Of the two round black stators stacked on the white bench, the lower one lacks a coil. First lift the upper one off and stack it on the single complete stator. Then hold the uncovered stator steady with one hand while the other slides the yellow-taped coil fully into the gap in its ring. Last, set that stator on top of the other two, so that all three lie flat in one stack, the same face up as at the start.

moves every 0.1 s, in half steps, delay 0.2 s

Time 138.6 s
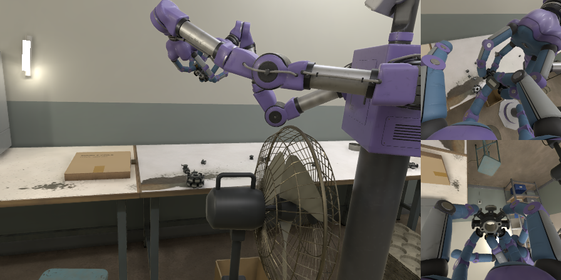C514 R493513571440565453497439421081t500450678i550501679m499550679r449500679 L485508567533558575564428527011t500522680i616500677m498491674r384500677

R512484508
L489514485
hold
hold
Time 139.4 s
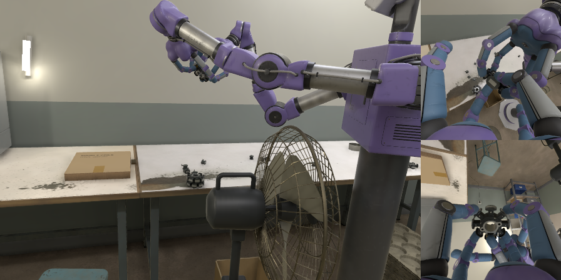C514 R494513571441565453496439421081t500450678i549501679m499550679r449500679 L485508566534557575564428525011t500523680i616500677m497492673r384500677

hold
R505484510 L488508489489492501500
R498486509 L488502495482488502500
R495488509 L492498500482488505500
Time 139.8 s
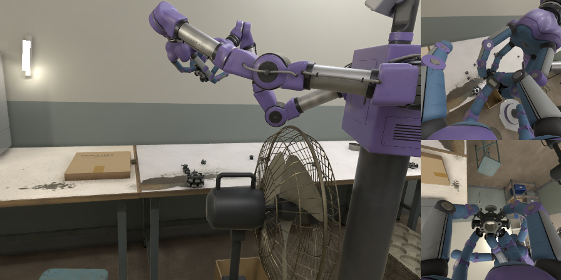C514 R494513571441565453496439421081t500450678i549501679m499550679r449500679 L485508566534556575564428525011t500523680i616500677m497492673r384500677

R495490506 L494496503485490505500
R495494506499502504500 L497496503486492504500
R496494504 L499496504489492503500t500469480m502530476
R497496503 L500496503
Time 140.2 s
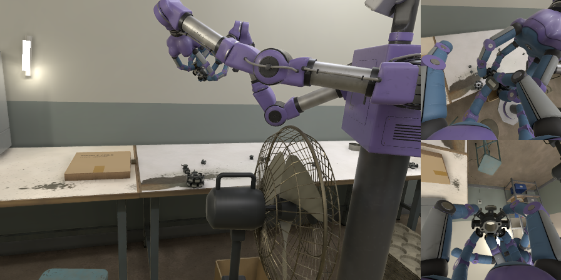C514 R491512571440564453497439421081t500450678i550500679m499550679r449500679 L484507567527565571564432537012t500521679i616500677m498490674r384500677

L500498503t500471481m501532474
hold
R500500500 L501500501
hold
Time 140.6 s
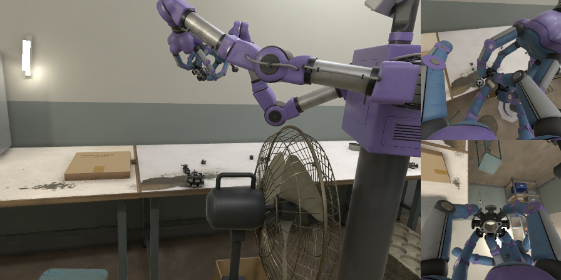C514 R491512572439564453497439421081t500450678i550500679m500550679r450500679 L484506568525568569563434541012t500520679i616500677m498489674r384500677

hold
R501498499 L504500501504504498500
R504498498 L507498501510508498500
L503502500510508498500
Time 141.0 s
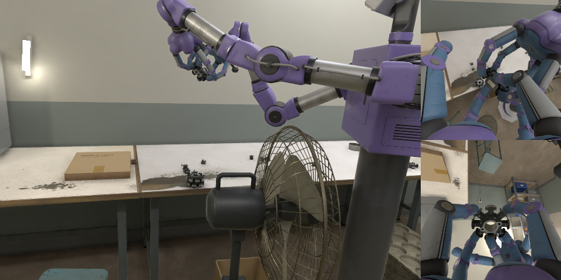C514 R491512572439563453497439421081t500450678i550500679m500550679r450500679 L484506568525568569563434541012t500520679i616500677m498489674r384500677

R501500499 L498508496
R504498498 L495512493503502497500t500472482m501533473
R508496500 L495514490504502498500
R510494501 L494516489504504498500
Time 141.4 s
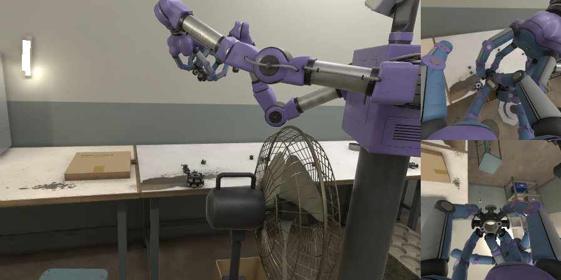C514 R491512571439563453497439421081t500449678i550500679m500550679r450500679 L484507568529563572564432535012t500520679i616500677m498489674r384500677

R511490502 L492520488506504497500
R516486503 L491520483506502497500
R517486505 L491522483504502498500t500468480m501530474
L489522485t500466478m503526478
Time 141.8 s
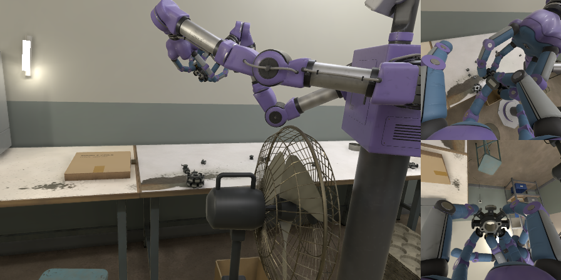C514 R493513571440564453497439421081t500449678i550500679m499550679r449499679 L485508567532559574564428529011t500523680i616500677m497492673r384500677

R512484508
hold
hold
R513482506 L488518484499500501500
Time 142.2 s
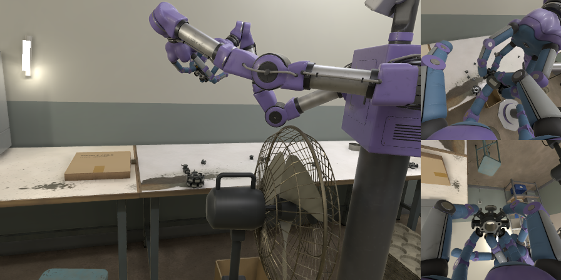C514 R493513571440565453496439421081t500450678i549501679m499550679r449499679 L485509567534556575563427526011t500524681i616500677m497493672r384500677

hold
R513482506 L488518484499500501500
hold
hold
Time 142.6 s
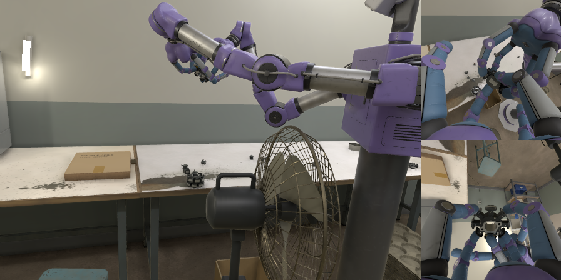C514 R494513571440565453496440420081t500450678i549501679m499550679r449499680 L485509566534556576564427525011t500524681i616500677m497493672r384500677

hold
R513480506 L488518484497500500500
R515480508 L486520482
hold
hold
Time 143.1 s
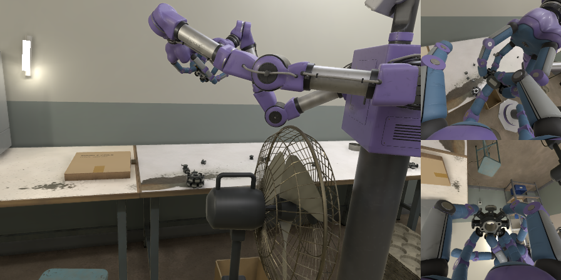C514 R494513571441566453496440420081t500450678i549501679m499550679r449499680 L485509566535555576564426523011t500524681i616500677m497493672r384500677

hold
R506484508 L488512489492496503500
R500486508 L490504493488494505500
R496486507 L491498498486492506500
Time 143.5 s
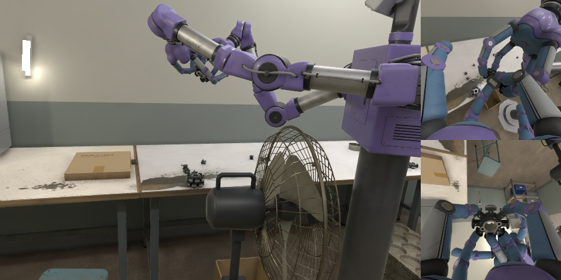C514 R494513571440565453496439421081t500450678i549501679m499550679r449499680 L485509566536554576563426523011t500524681i616500677m497493672r384500677

R495490506 L494496500488492505500
R496494504 L497496503489494503500
R497496503 L499496504490496505500t500468480m502528477
R497496503 L500496503
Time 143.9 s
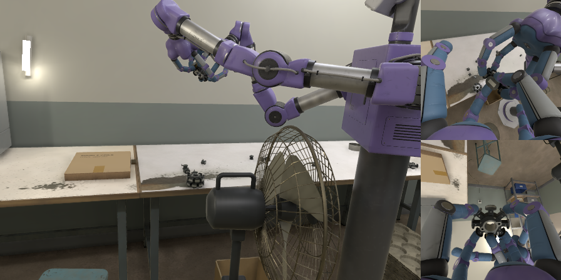C514 R492513571440564453497439421081t500449678i550500679m500550679r449499679 L484508567531561573563429532011t500522680i616500677m498490673r384500677

L500498503497498503500
R497498500 L501500501t500471481m501530476
L501500501
hold
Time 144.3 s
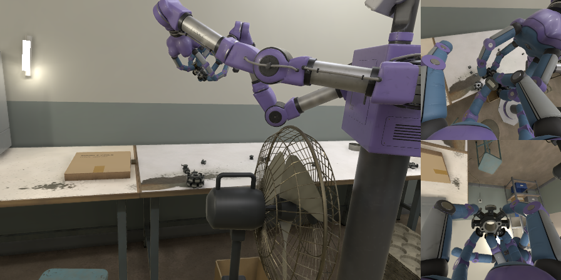C514 R492512571439563453497439421081t500449678i550500679m500549679r450499679 L484507567529563572564432535011t500520679i616500677m498489674r384500677

hold
L503498503
hold
L503498503t500472482m500531475
hold
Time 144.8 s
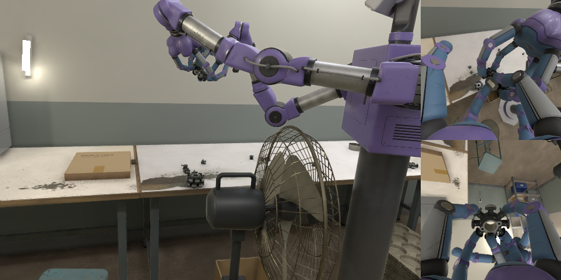C514 R491512571439563453498439421081t500449678i550499679m500549679r450499679 L484507567528564572564432535011t500520679i616500677m498489674r384500677

hold
Lt500485492m500517489
R500502500i454502478m498456479r544500479 Lt500499500m500501500
Lt500502500m500498500
Lt500504500m500497500
Lt500510499i509500496m501489501r491500496
Lt500514499i519500490m502479502r481500490
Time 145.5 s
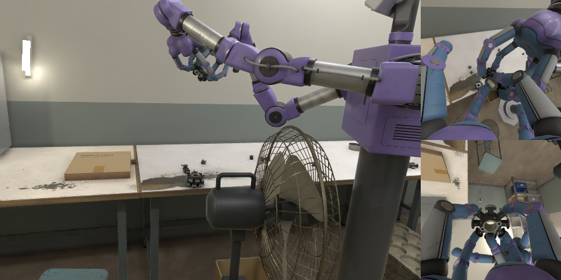C514 R492512572438563453498439421081t500449678i550500679m499549679r450499679 L484507567528564572564432535015t500521680i616500677m498486675r384500677

Lt500511499i520500488m502478503r480500488
Lt500505500i518500488m501487503r482500488
Li513500490m500496502r487500490
Li510500493r490500493
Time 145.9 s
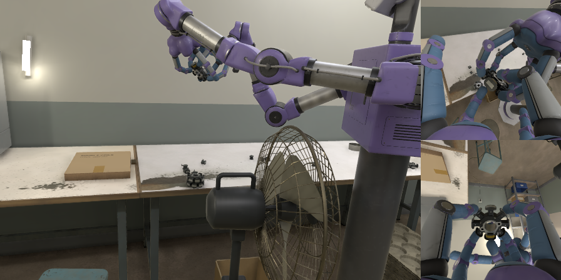C514 R492512571439563453497439421081t500449678i550500679m499549679r449499679 L485507568528564572564432535045t500534679i631500669m500470677r369500669

Li506500495r494500495
hold
R506508508
R515522519
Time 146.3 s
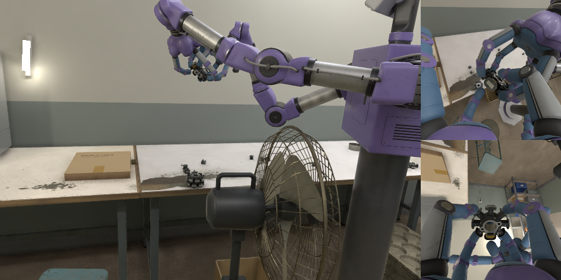C514 R492512571439563453497439421081t500449678i550500679m499549679r449499679 L485507568528564572564432535050t500535679i644500659m500465678r356500659

R526540534
R534554546
R537566555503500497500
R537576555507500490500
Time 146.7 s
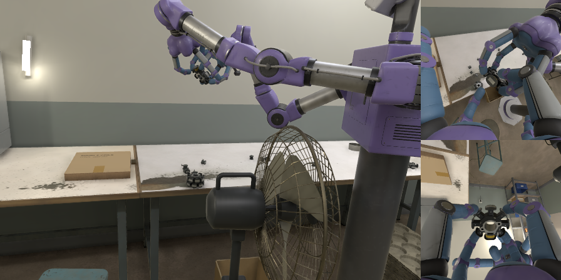C514 R494517575439563453497439421081t500449678i550500679m499549679r449499679 L484507568528564572564432535050t500535679i645500658m500465678r355500658

R526584545512500484500
R513592533515500481500 L500500500
R498596523516500479500
R488598513516500479500
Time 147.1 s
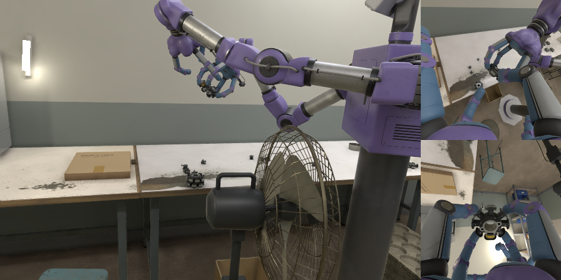C514 R502533586442569456493443418081t500449678i550500679m499549679r449499679 L485507568528564572564432535050t500535679i645500658m500465678r355500658

R482600508516500479500
R482600505516500479500
R482600505516500482500
R482600505516500482500
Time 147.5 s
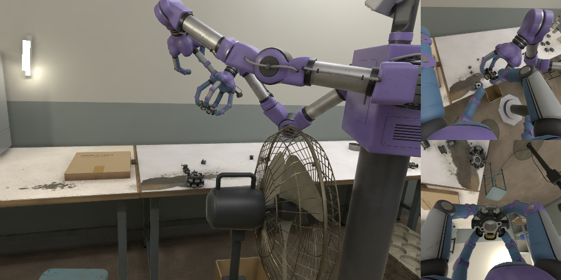C514 R500555590454581465486454412081t500449678i550500679m499549679r449499679 L485507568528564572564432535050t500535679i645500658m500465678r355500658

R482598505517500481500
R482598505517500481500
R481600507516500482500t500530488i455500478m500456479
R481600507516502482500
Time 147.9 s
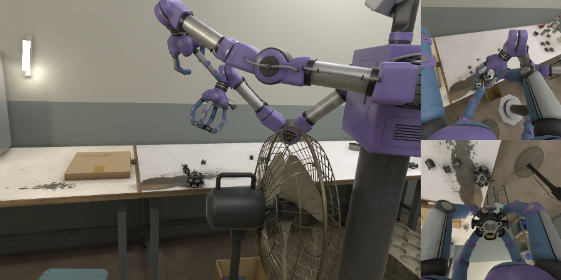C514 R497577592466590474481466408081t500449678i550500679m499549679r449499679 L485507568528564572564432535050t500535679i645500658m500465678r355500658

R481600507517502481500
R482598505517500481500
R482598505516500482500
R483598504516502482500
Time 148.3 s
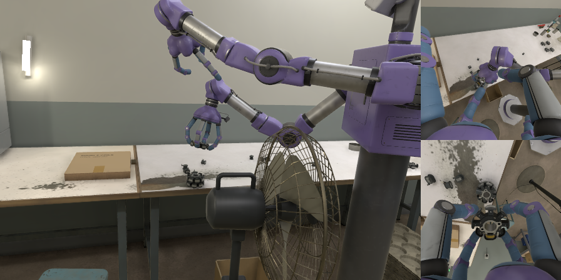C514 R493599593480597485477480405081t500449678i550500679m499549679r450499679 L485507568528564572564432535050t500535679i645500658m500465678r355500658

R487592502515502487500
R493580502512500489500
R497562503508500494500
R496544502
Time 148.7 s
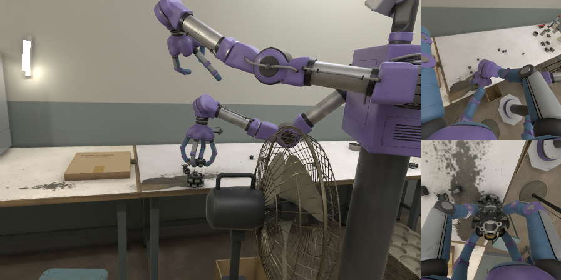C514 R491620594494600495475493403081t500449678i550500679m499549679r450499679 L484507568528564572564432535050t500535679i645500658m500465678r355500658

R497526500
hold
hold
R500500500t500523491i464500485m500466486r535500486
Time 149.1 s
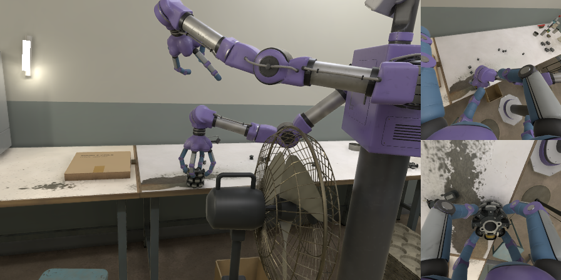C514 R490631595497600498475498403081t500449678i550500679m499549679r450499679 L485507568528564572564432535050t500535679i645500658m500465678r355500658

Rt500508498i487500497m500488497r513500497
Rt500499500i501500500m500501500r499500500
R500494500t500497500i503500500m500503500r497500500
R500476500t500495500i505500500m500505500r496500500
R500454500t500483500i518500499m501518499r483501499
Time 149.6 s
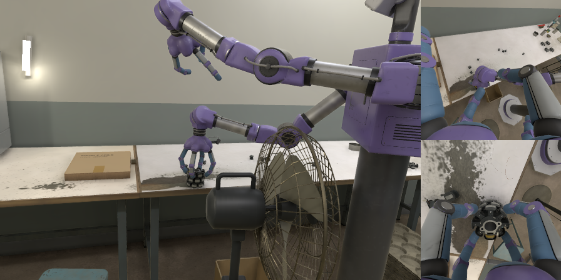C514 R490631595497600498475498403084t500447678i551500679m499551679r447499679 L485507568528564572564432535050t500535679i645500658m500465678r355500658

R500436500t500485500r484501499
R500430500t500491501i511500500m501511500r489501500
R499436501r497501500
R500452500
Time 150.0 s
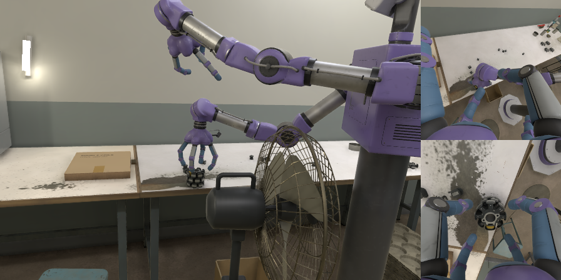C514 R490621594496600499475498403115t500432678i567500679m500567679r433500679 L485507568528564572564432535050t500535679i645500658m500465678r355500658

R500474500r501500500
hold
hold
hold
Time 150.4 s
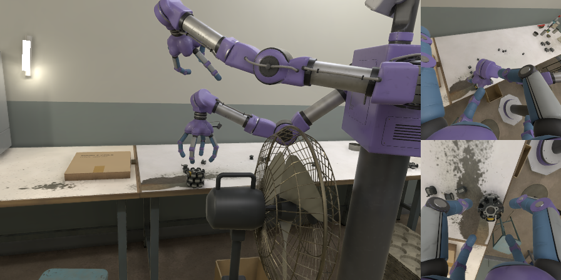C514 R490612595496600499475498403115t500433679i568500679m500568679r432500679 L485507568528564572564432535050t500535679i645500658m500465678r355500658

hold
hold
R500502500
hold
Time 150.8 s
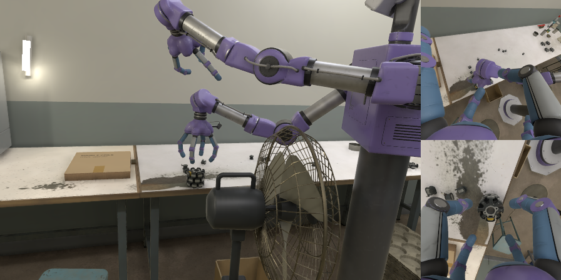C514 R490612595496600498475498403115t500433679i568500679m500568679r432500679 L485507568528564572564432535050t500535679i645500658m500465678r355500658

hold
hold
hold
hold
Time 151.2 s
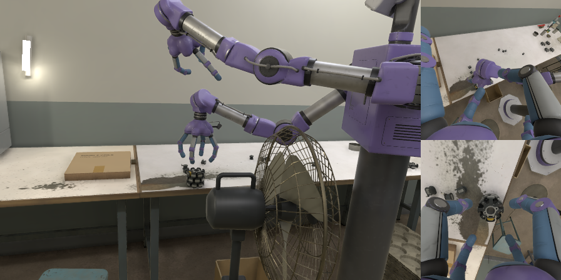C514 R490612595496600498475498403115t500433679i568500679m500568679r432500679 L485507568528564572564432535050t500535679i645500658m500465678r355500658

done
